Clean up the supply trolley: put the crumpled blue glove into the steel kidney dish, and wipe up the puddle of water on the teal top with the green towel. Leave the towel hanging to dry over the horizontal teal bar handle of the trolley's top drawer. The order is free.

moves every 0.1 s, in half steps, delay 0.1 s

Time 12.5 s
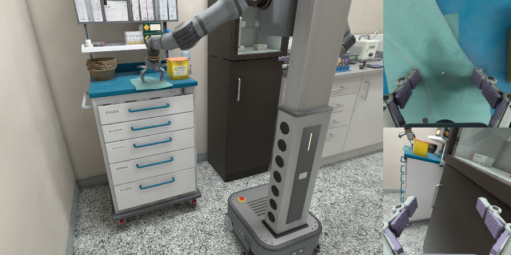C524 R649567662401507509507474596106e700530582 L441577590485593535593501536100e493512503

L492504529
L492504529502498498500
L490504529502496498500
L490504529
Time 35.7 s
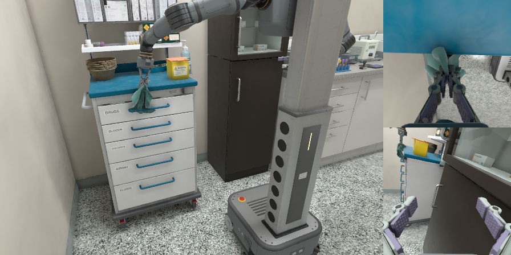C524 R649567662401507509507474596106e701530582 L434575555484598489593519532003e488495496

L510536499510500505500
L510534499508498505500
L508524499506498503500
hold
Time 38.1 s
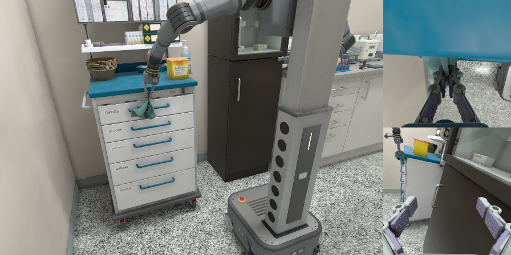C524 R649567662401507509507474596106e700530582 L438592553473596503591524535003e490496491

L517520464500500504500
L515524469503500506500
L514526473505500508500
L510528477507502509500
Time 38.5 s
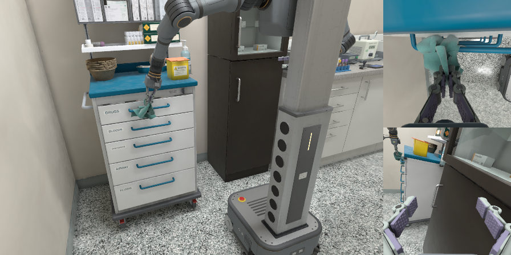C524 R649567662401507509507474596106e700530582 L440597547470595503590527535003e489491491

L508528479509502509500
L509528483509502509500
L507520487507500507500
hold
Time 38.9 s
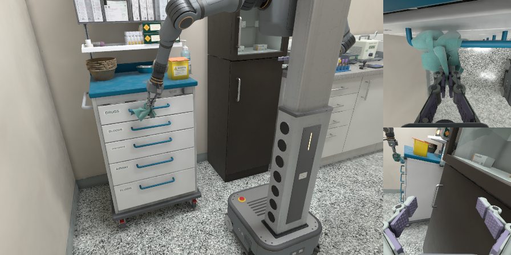C524 R649567662401507509507474596106e700530582 L441601544466594507589530535003e490492488

hold
hold
hold
hold
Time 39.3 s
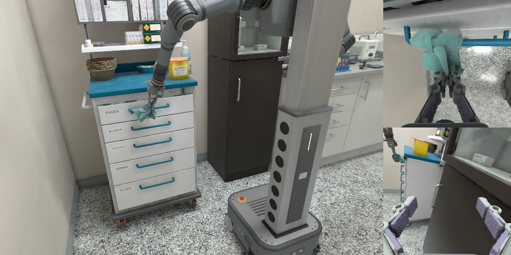C524 R649567662401507509507474596106e700530582 L442603544464593509588531536003e491494487

hold
hold
L502486504497500506500
L503472510493498513500
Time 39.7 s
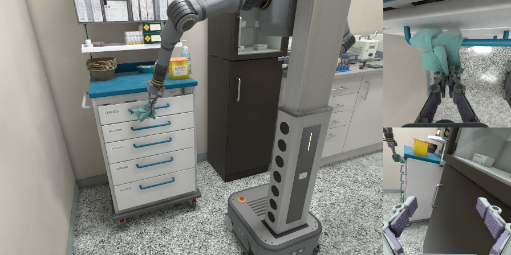C524 R649567662401507509507474596106e700530582 L442603544464593509588531536003e491494487

L505456516488498519500
L506444522482496526500
L506438526482496530500
L505434530485496533500
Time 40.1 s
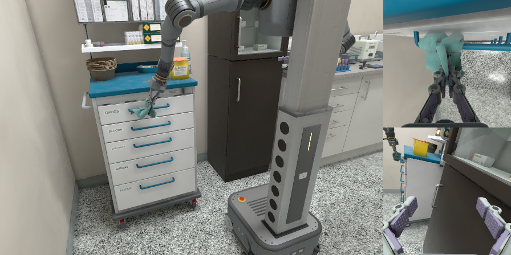C524 R649567662401507509507474596106e700530582 L442596546455589501584542534003e489490489

L503438534495498533500
L499444538505500534500
L496452543515504533500
L496462545521506532500
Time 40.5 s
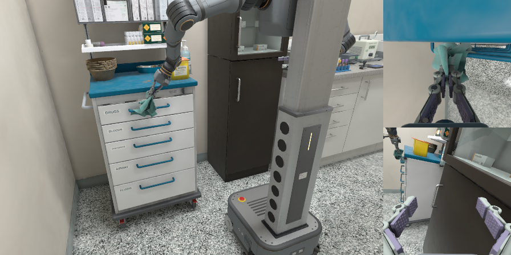C524 R649567662401507509507474596106e700530582 L442587552440580499575557534003e490494489

L497480536524508526500
L498500524524508520500
L499516512521508512500
L500528504519508506500
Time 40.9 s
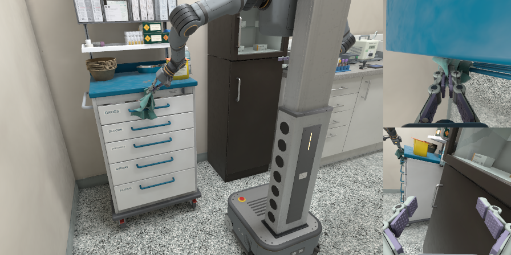C524 R649567662401507509507474596106e700530582 L441584558430571509568563538003e493498486

L500532500516508503500
L500534498516508503500
L500532498514506503500
L502530498514506501500
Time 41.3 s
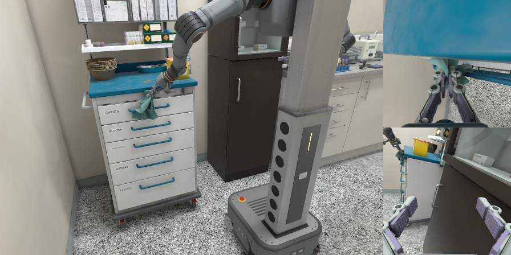C524 R649567662401507509507474596106e700530582 L441589559429567519568561541003e498505483

L502520498
hold
hold
hold
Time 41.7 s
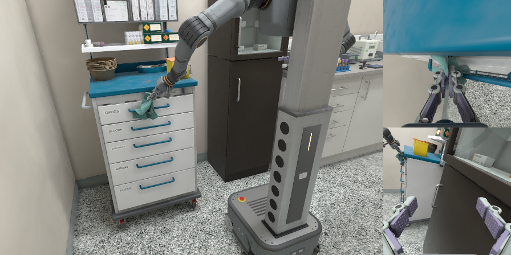C524 R649567662401507509507474596106e700530582 L441593558429566524569558543003e501509481

hold
hold
hold
hold
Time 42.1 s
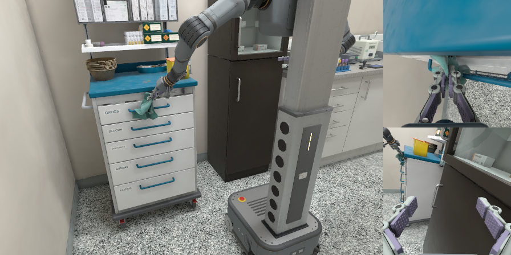C524 R649567662401507509507474596106e700530582 L441593558429566524569558543003e501509481

hold
L505502486500500498500
L510504475498500496500
L515508463496500494500
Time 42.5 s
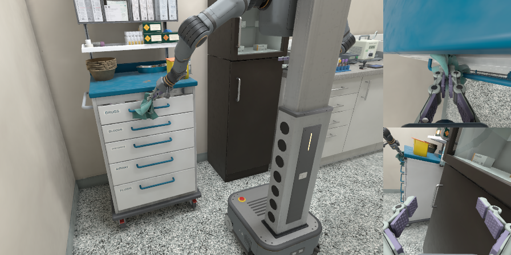C524 R649567662401507509507474596106e700530582 L441593558429566524569558543003e501508481

L515510461495498492500
L515516463
L513522465497500492500
L511528469
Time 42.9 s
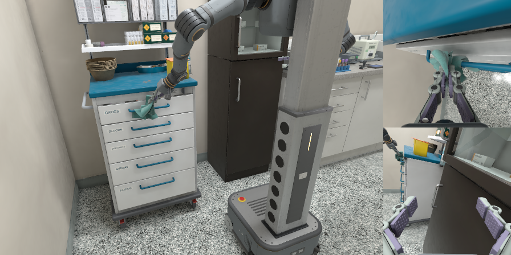C524 R649567662401507509507474596106e700530582 L443595553431569523571557542003e498503480

L508530473499500494500
L508532477
L506530481502500496500
L507522487
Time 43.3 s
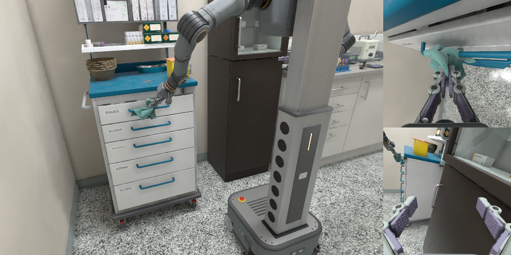C524 R649567662401507509507474596106e700530582 L445600548433571522572555542003e500504479

hold
L502502496
hold
hold
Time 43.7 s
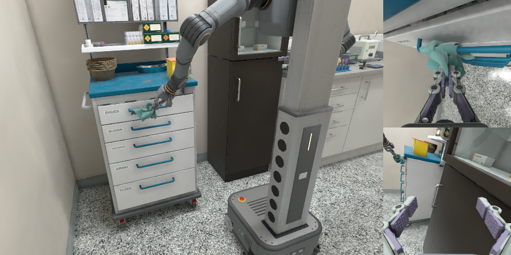C524 R649567662401507509507474596106e700530583 L445603547434572523573554542003e503507477

hold
hold
hold
L500498500
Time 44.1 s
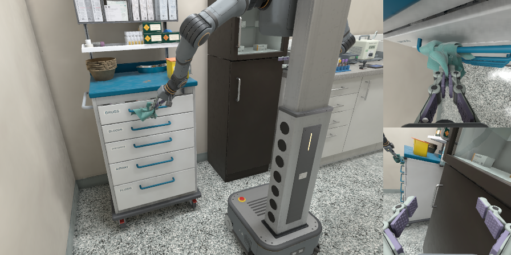C524 R649567662401507509507474596106e700530583 L445603547434572523573554542003e502507478

hold
hold
hold
hold
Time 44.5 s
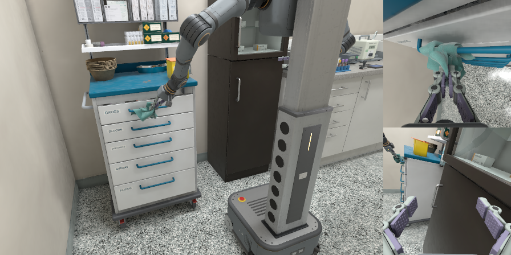C524 R649567662401507509507474596106e700530582 L445603547434572523573554542003e503507478

L502498498500500500525
hold
hold
hold
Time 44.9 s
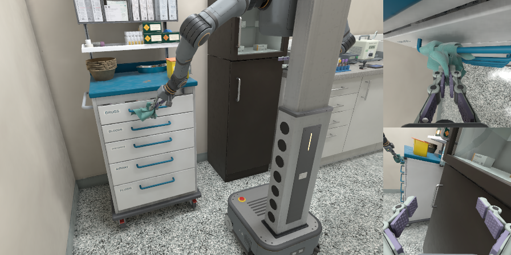C524 R649567662401507509507474596106e700530582 L445603547434572523573554542009e503507478

hold
hold
L502494500498500498500
L504488500492498495500
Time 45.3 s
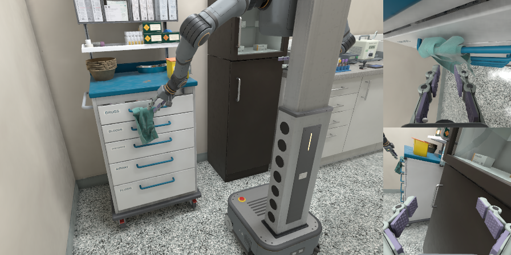C524 R649567662401507509507474596106e700530582 L445603547434572523573554542028e503507478

L508478501481494492508
L512468503471490486500
L516460505464488483514
L518454504458488480500
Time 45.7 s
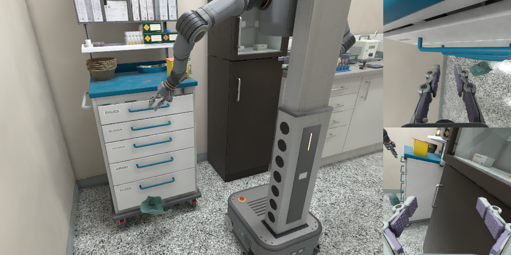C524 R649567662401507509507474596106e700530583 L446600547437577513575554539030e499504480

L519444508458488478516
L519432514460488475500
L516416527464488475508
L513404537468490477500
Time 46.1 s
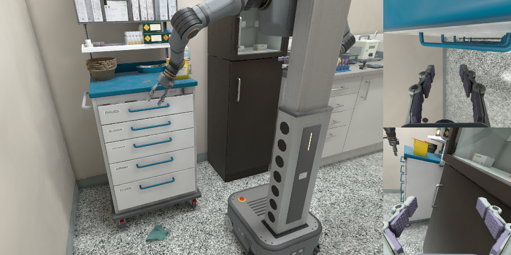C524 R649567662401507509507474596106e700530582 L448593549445583494578554533049e494501486

L512402541474492478506
L507412538480494482500
L506434526487496487500
L503460514
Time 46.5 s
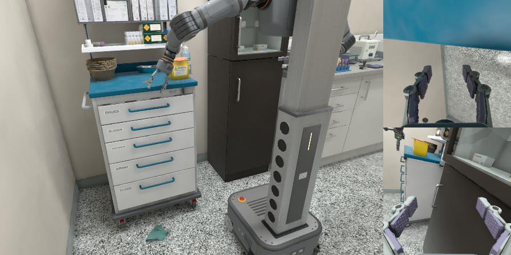C524 R649567662401507509507474596106e700530582 L450577556457588477583548528060e492504492

L502480504496498496500
hold
hold
hold
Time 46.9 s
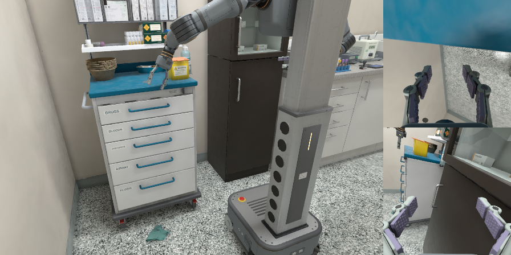C524 R649567662401507509507474596106e701530582 L450574557460588474584546528060e492506494

hold
L501504494498506500500
L503512490496514496497
L506524481492524495497
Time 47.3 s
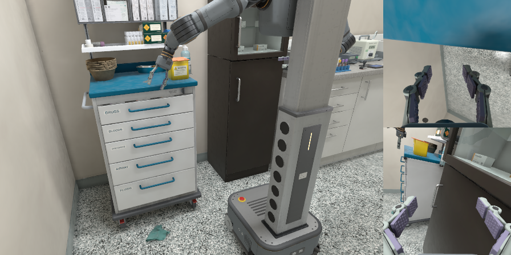C524 R649567662401507509507474596106e701530582 L450574557460588474584547527060e493506494

L510536475489532491500
L512544471487538489500
L513548467487540487500
L513548467485542485500
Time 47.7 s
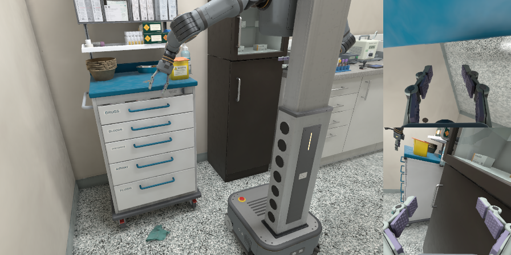C524 R649567662401507509507474596106e700530582 L452580553460588476590543509057e493505492

L513550467485544485500
L512550471485544487497
L510550473485546489500
L510548479487546489500
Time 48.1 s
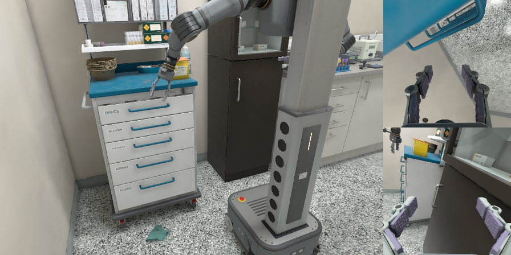C524 R649567662401507509507474596106e700530582 L453588549461589478592536483057e494504489

L511548483487546491500
L509546487487546491500
L509546487487546493500
L509546489487546493500
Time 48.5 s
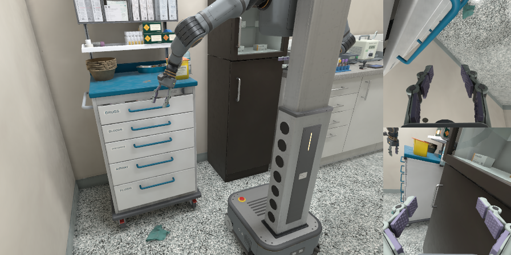C524 R649567662401507509507474596106e700530582 L454595546460590481587530461054e497508487

L509546489487546493500
L507548489487546493500
L507548489487546493497
L507548487487546491500
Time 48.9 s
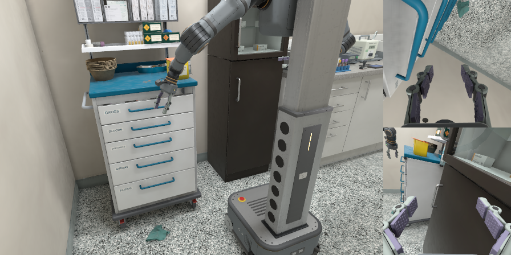C524 R649567662401507509507474596106e700530582 L456604545460590485573522435054e502514485

L509546489487546491500
L509546489487546493500
L509546489487546493500
L509548489487546493500
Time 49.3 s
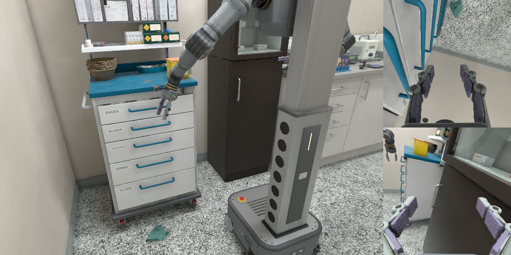C524 R649567662401507509507474596106e700530582 L457612543461591489555513418051e507519485

L509546489487546493500
L507546489487546493500
L507544489487544493500
L507536491489536493500
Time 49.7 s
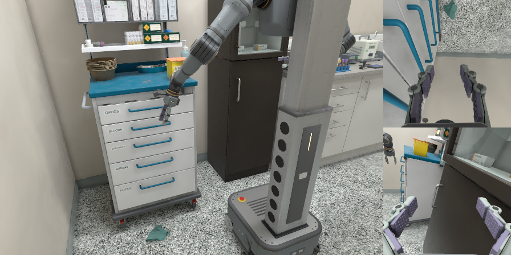C524 R649567662401507509507474596106e700530582 L458620542462592492533505406051e511524485

L505526494492528495500
L503516494
hold
L502502498500504500500
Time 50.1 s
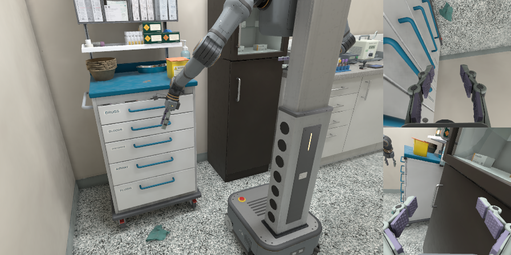C524 R649567662401507509507474596106e700530582 L458624541463593493519500402051e513527486

hold
hold
hold
hold
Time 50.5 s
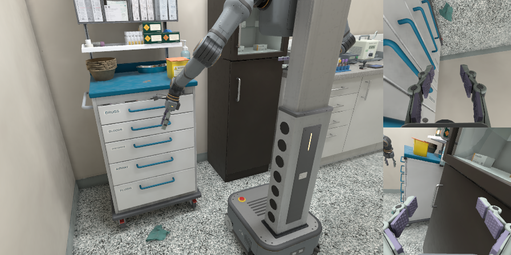C524 R649567662401507509507474596106e700530582 L459624541463593493517500402051e514527486

R502502498 L500502498
R502508498e500510500 L500508498e500510500
R500516498e500518500 L500516498e500518500
R500524498e500528500 L502526498e500528500
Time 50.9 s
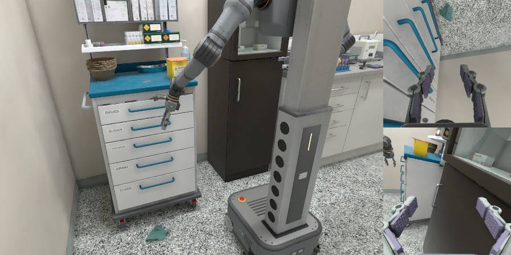C524 R649568662401507509507474596106e700531583 L459625541463593493517500402051e514527486

R500532498e500536500 L502534498e500536500
R502542498e500544500 L502542498e500546500
R502550498e498552502 L500550500e500552502
R502558498e494556503 L500558500e504560504
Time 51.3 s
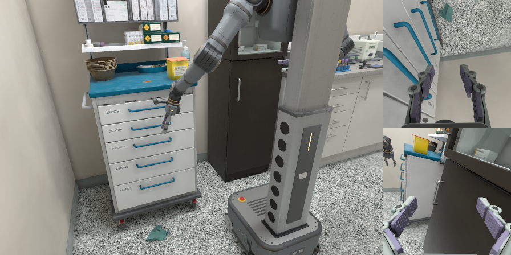C524 R649573662401507509507474596106e700536583 L459630541463593493517500402051e514532486

R500564498e492558505 L500564500e506564505
R500562498e492560505 L502562498e504562506
R500560498e494558503 L500560498e504560504
R502556498e498556502 L500556498e502558502
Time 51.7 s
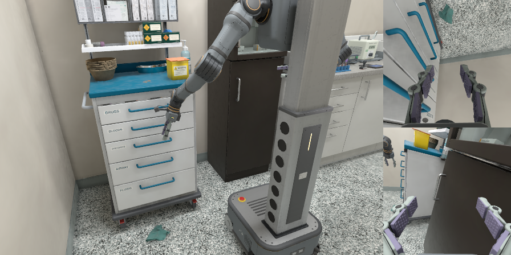C524 R649583662401507509507474596106e699545583 L459640541463593493518500402051e515542486

R502554498e498556502 L500554498e500556502
R502550498e500554500 L502550500e498554500
R500552500e500554500 L502552500e500554500
R502498500500500500500 L500498500
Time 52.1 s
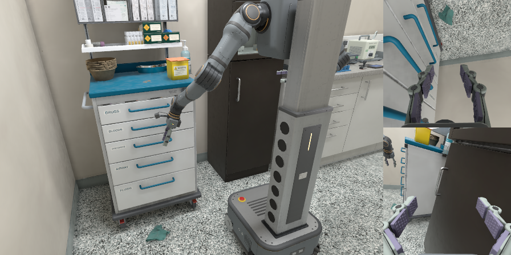C524 R649591662401507509507474596106e699554583 L459649541463593493517500402051e515551487

L502502500
R502502500
hold
hold
